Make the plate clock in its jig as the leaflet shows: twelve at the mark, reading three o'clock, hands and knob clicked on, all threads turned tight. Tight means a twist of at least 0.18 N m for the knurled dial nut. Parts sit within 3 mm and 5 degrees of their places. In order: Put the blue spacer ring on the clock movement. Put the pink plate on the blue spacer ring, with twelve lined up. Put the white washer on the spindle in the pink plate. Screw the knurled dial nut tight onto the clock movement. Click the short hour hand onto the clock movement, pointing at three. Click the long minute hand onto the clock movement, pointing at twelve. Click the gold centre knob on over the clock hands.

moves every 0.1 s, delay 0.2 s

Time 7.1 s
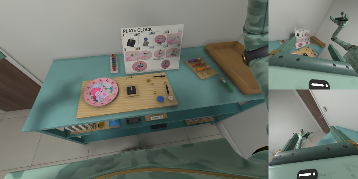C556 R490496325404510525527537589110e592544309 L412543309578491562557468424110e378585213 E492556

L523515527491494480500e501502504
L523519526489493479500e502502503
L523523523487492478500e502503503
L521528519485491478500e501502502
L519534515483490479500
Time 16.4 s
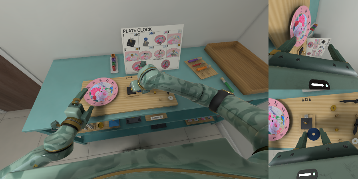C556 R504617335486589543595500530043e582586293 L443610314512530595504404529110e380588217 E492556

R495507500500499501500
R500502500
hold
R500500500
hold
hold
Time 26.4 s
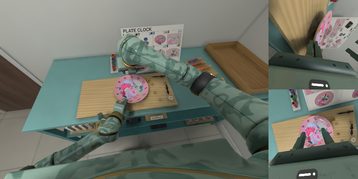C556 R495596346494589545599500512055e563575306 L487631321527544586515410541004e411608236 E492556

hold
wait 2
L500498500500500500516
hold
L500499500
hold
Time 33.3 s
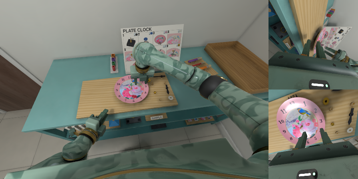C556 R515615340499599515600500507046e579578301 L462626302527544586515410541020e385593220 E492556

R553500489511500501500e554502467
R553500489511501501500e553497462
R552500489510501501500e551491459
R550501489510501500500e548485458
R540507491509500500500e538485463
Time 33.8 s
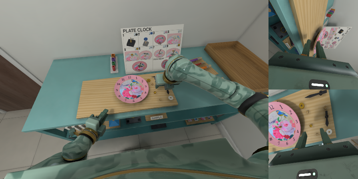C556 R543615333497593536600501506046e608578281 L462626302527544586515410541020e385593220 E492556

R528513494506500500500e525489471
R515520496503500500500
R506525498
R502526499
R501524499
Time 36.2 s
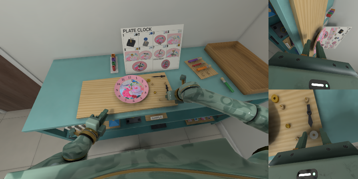C556 R556636331498589545600500506029e617579265 L462626302527544586515410541020e385593220 E492556

R500492500500500500494
R500480500
R500471500
R498466501
R490468502500499500500
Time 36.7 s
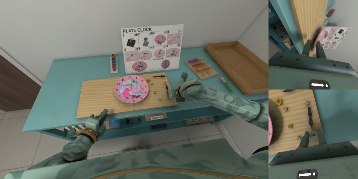C556 R556629331497589545600500506029e618576266 L462626302527544586515410541020e385593220 E492556

R477474505500497500500
R464483509500496500500
R455493511500495500500
R451498511501494500500
R451499510501493500500e458519522
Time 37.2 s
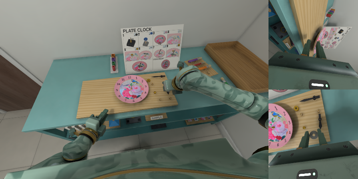C556 R542617335495589545599500512029e608581278 L462626302527544586515410541020e385594220 E492556

R451499511500493500500e457516521
R450500511500494501500
R450500511500494501500
R451499510501493500500
R454499510501494500500
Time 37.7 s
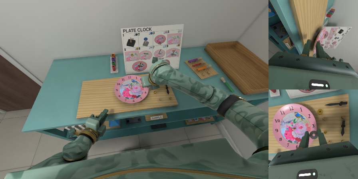C556 R514617341489589543597500524029e585588290 L463626302527544586515410541020e385594219 E492556

R457500509500495501500
R467504507500496501500
R483510504501497501500
R494511501
hold
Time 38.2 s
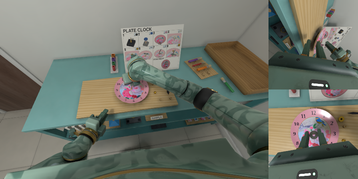C556 R495619346486589543595500533029e568587296 L463626302527544586515410541020e386594220 E492556

hold
R501500500
hold
hold
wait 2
R501501499
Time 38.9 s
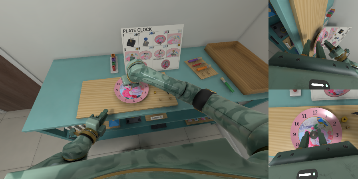C556 R495621346485589543594500533029e568588296 L462626302527544586515410541020e385593220 E492556

R502503499
R501506499
R500510499
R500511499
R500511499
R500512500
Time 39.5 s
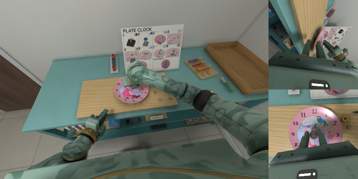C556 R495624346485589543594500533029e569589295 L462626302527544586515410541020e385593220 E492556

R500512500
R500511500
R500510500
R501508500
hold
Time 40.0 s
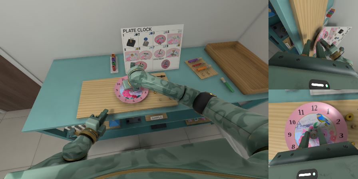C556 R495630346485589543594500533029e569590294 L462626302527544586515410541020e385593220 E492556

hold
hold
hold
hold
hold
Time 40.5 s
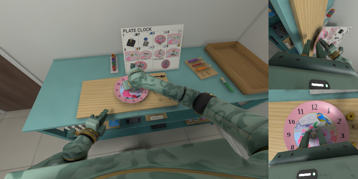C556 R495631346485589543594500533029e569591293 L463626302527544586515410541020e385593220 E492556

R501501500500500500514
hold
hold
hold
R500499500
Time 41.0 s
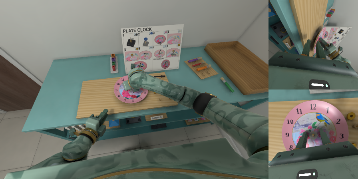C556 R495631346485589543594501533042e569591293 L462626302527544586515410541020e385593220 E492556

R500487500e497499501
R500473500
R501466500499501499500
R504466502498502499500
R513474510494505499500
R525486517490509498500
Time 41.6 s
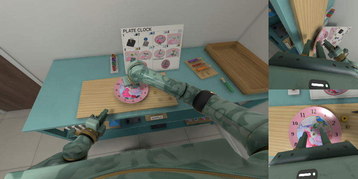C556 R496618346486590542595500532042e568588296 L463626302527544586515410541020e385593220 E492556

R531495520487511498500
R532499520486511498500
R532500520486511497500
R532501520486511497500
R532502520487511497500
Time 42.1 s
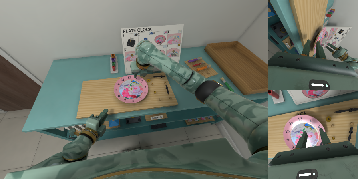C556 R512615356495598521599503513042e571579302 L462626302527544586515410541020e385594220 E492556

R531503519488511497500
R523510514490509498500
R515518509494506499500
R507522505
R502524502500500500500
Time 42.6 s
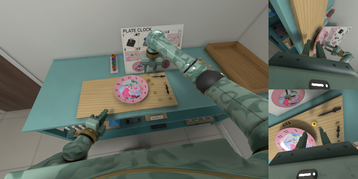C556 R526620365500600501600500495042e569574306 L462626302527544586515410541020e385594220 E492556

R500525500500500500500
R500523499
R500513499
hold
hold
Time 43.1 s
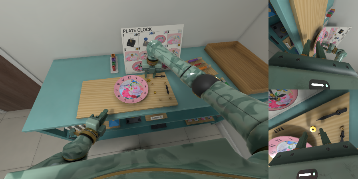C556 R526632365500600500600500494042e566577304 L463626302527544586515410541020e385593220 E492556

hold
R500500500
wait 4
R499506499
R498513499
R498515499
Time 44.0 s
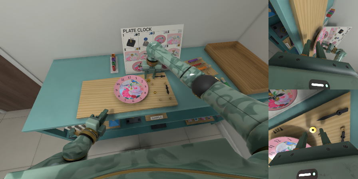C556 R526632365500600500600500494042e566578304 L462626302527544586515410541020e385593220 E492556

R500513499
R501508500
hold
hold
hold
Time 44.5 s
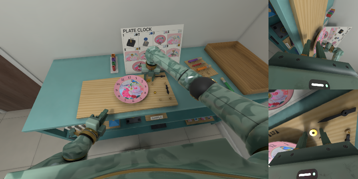C556 R526639365500600500600500494042e564579304 L462626302527544586515410541020e385594220 E492556

hold
R500499499500500500478
hold
hold
R500500500
R500493500500500500494
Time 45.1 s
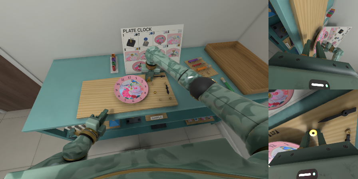C556 R526639365500600500600500495025e565579303 L462626302527544586515410541020e385594220 E492556

R500480500
R500470500
R500466499500499500500
R496467497499495500500
R492473494499488500500
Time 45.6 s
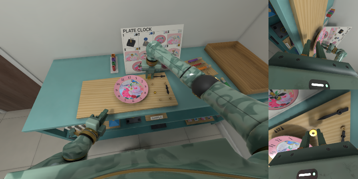C556 R526629365500600501600500495025e566577304 L462626302527544586515410541020e385594220 E492556

R487480491500481499500
R483489487500475500500e493502500
R480495485499472500500e491505498
R479498485499471500500
R479499485499470500500
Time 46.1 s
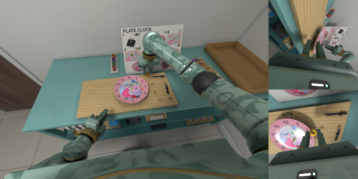C556 R518618360500600500594500533025e565575306 L462626302527544586515410541020e385594220 E492556

R479500484500470500500
R479500484500470501500
R479499485499470500500
R479499485499470500500
R479500485500471500500
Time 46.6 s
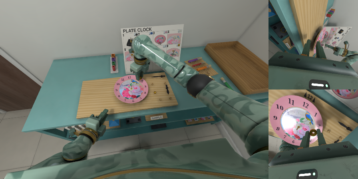C556 R506618351500600500561500579025e560577305 L462626302527544586515410541020e385593220 E492556

R481500486500473501500
R484500488500476500500
R488503490499482500500
R493509494499489500500e492508494
R497510497500495500500
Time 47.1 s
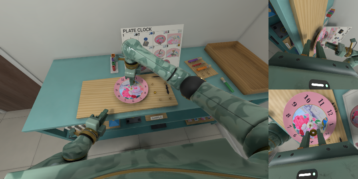C556 R496619345500600500517500598025e554579304 L463626302527544586515410541020e385593220 E492556

hold
R500500500
hold
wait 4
R499501498
R498503497
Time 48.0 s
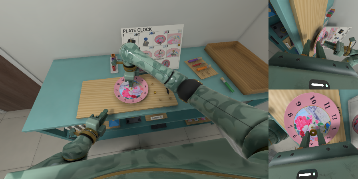C556 R495621344500600500513500599025e553581303 L462626302527544586515410541020e385593220 E492556

R498508498
R500512499
R500513499
R500514499
R500514500
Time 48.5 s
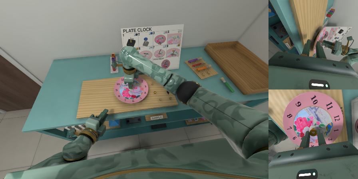C556 R495626343500600500513500599025e552583301 L462626302527544586515410541020e385593220 E492556

R500512500
R500507499
R500503500
hold
hold
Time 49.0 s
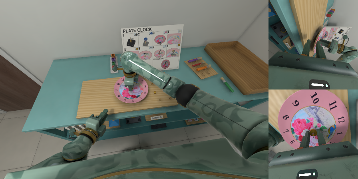C556 R495631344500600500513500599025e552585300 L462626302527544586515410541020e385594220 E492556

R500502500501522501490
R500502500501545501500
R499501500500554500500
R499501500500555500500e495504496
R499501500501555500500
R499501499501554500500
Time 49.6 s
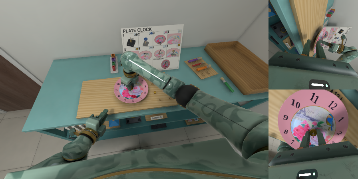C556 R495631344500600500577500564025e551586299 L462626302527544586515410541020e385593220 E492556

R499501499501554500500
R499501499501554500500
R498501499500554500500e494505495
R498501499500555500500
R498501499501555500500
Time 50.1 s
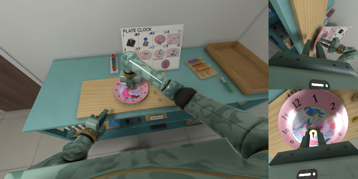C556 R495631344500600500595500468025e549587297 L462626302527544586515410541020e385593220 E492556

R498501499501554501500
R497501500500554501500
R497501500500555501500
R497500500501555501500e491505492
R497500500501554501500
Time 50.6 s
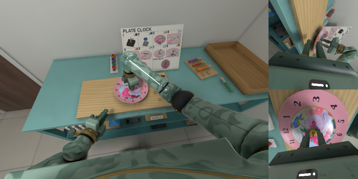C556 R495631344501600500521500402025e547589295 L462625302527544586515410541020e385594220 E492556

R497500500501554501500
R497500501501555501500
R497500501501555501500
R497500501502555501500
R497500501502554501500
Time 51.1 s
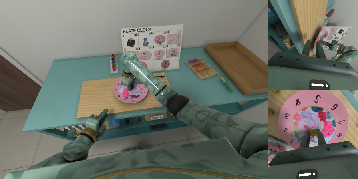C556 R495632343501600499427500431025e541592291 L462626303527544586515410541020e385594220 E492556

R497499502502554501500
R497499502501554501500
R497499502501555501500
R497499502502555501500e489502492
R497499502502554501500e493502495
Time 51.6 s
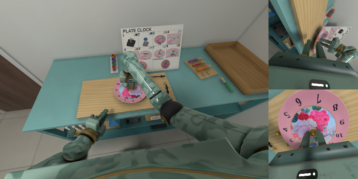C556 R495632343501600499404501526025e533594285 L462626303527544586515410541020e385594220 E492556

R498499502502554502500
R498499502502551502500
R498499502501532501500
hold
R498498502501502501500
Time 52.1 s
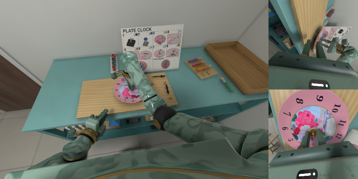C556 R495632343501600499459501591025e527594281 L462625302527544586515410541020e385594220 E492556

hold
R498498501501501501510
Re504500502
R498499501
hold
R500499500500496500500
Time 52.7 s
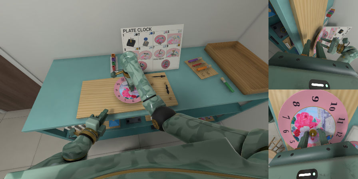C556 R495631343500600500461500592035e528594281 L463626302527544586515410541020e385593220 E492556

R500499500500477500500
R500500500500456500500
R501500500500447500500e518500512
R501500500499445500500
R501500499499445500500
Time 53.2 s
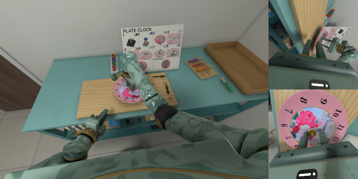C556 R494631343500600500424500565035e533594284 L463626302527544586515410541020e385593220 E492556

R500500499499445500500
R500500499499445500500
R500500500499446500500
R500500500499446500500
R500500500499445500500
